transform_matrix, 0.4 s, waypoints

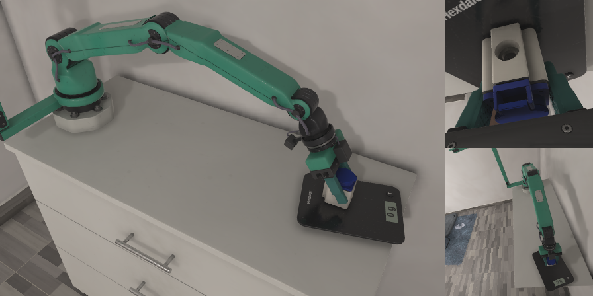R 774 36 55, 55 3 -84, -5 100 0, 52. Camera 877 -633 679, -41 66 -63, 85 52 -1
matrix: -0.835 -0.046 0.548 0.774 -0.038 0.999 0.025 0.036 -0.548 0.000 -0.836 0.055; gripper: 0.052

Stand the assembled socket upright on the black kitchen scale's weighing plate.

matrix: -0.835 -0.044 0.548 0.774 -0.038 0.999 0.022 0.036 -0.548 -0.002 -0.836 0.050; gripper: 0.047
